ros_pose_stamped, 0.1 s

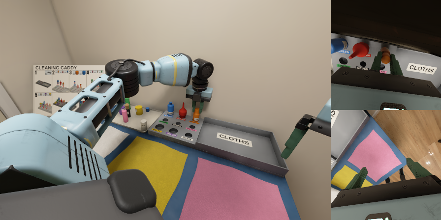R 497 19 204, 0 0 -100, 0 -100 0, 110. L 638 434 90, 12 6 -99, 49 -87 1, 23. Base. Head 55 30. Camera 189 74 407, 50 71 -50, 82 -57 0
right_pose: {position: {x: 0.4971, y: 0.0185, z: 0.2041}, orientation: {x: -1.000, y: 0.000, z: -0.001, w: 0.000}}
right_gripper: {position: 0.1100}
left_pose: {position: {x: 0.6375, y: 0.4344, z: 0.0899}, orientation: {x: -0.966, y: -0.252, z: -0.065, w: 0.012}}
left_gripper: {position: 0.0228}
base: {forward: 0.0000, left: 0.0000, turn_left: 0.000}
head: {pan: 0.961, tilt: 0.523}

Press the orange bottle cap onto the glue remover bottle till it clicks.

right_pose: {position: {x: 0.4982, y: 0.0190, z: 0.2034}, orientation: {x: -1.000, y: 0.000, z: 0.000, w: 0.000}}
left_pose: {position: {x: 0.6376, y: 0.4344, z: 0.0769}, orientation: {x: -0.966, y: -0.251, z: -0.061, w: 0.012}}
left_gripper: {position: 0.0159}
head: {pan: 0.960, tilt: 0.522}
